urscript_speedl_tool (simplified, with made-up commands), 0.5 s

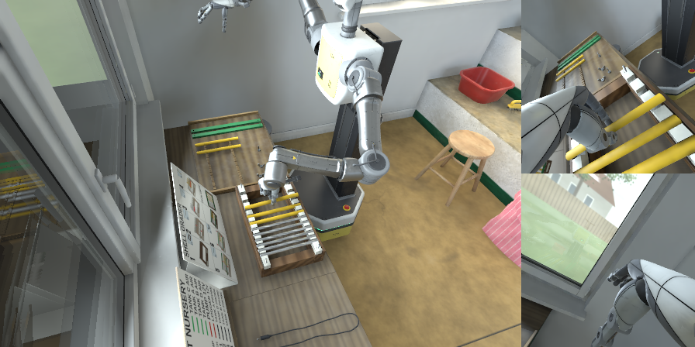R -230 608 1559, -41 90 -12, -90 -43 -11, 104, tips 9 -10 133, 25 112 135, 7 113 135, -11 113 131. L 51 1003 794, 7 98 -19, 32 -20 -93, 3, tips 16 -37 134, 18 -64 135, 7 -49 68, -11 -47 60. Base. Camera 1101, 0 73 69, 100 0 0

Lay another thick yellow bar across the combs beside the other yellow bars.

right: speedl(in_tool([0.000, 0.000, 0.000, 0.00, 0.00, 0.00]), a=5)
right: rq_move(0)
right: set_thumb([0.000, 0.000, 0.000])
right: set_index([0.000, 0.000, 0.000])
right: set_middle([0.000, 0.000, 0.000])
right: set_ring([0.000, 0.000, 0.000])
left: speedl(in_tool([-0.003, -0.003, 0.021, -0.01, 0.01, 0.00]), a=5)
left: rq_move(255)
left: set_thumb([0.004, -0.002, 0.000])
left: set_index([-0.001, -0.001, 0.002])
left: set_middle([0.000, 0.000, 0.000])
left: set_ring([0.000, 0.000, 0.000])
set_base([0.000, 0.000, 0.000])
